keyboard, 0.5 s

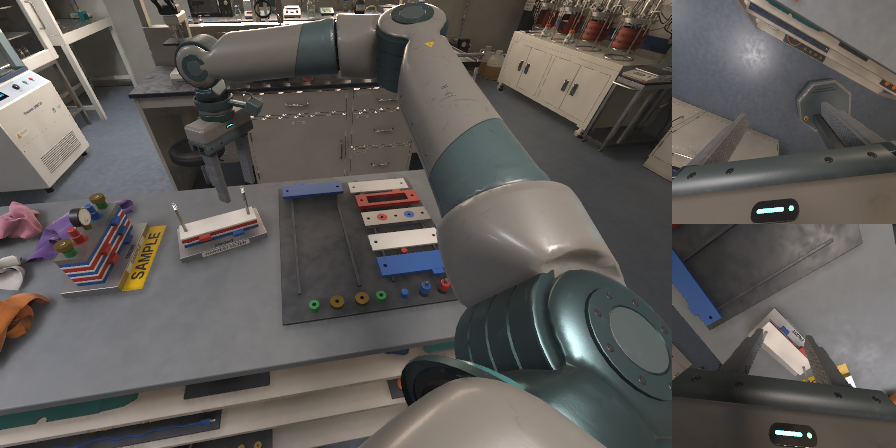R -225 393 554, -1 100 1, -46 1 -89, 73. L -501 196 -102, 1 100 0, 73 -1 69, 128. Base. Head -43 42. Camera 576, 0 68 74, 100 0 0

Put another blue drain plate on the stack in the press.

R> d118 f4 s22 e31
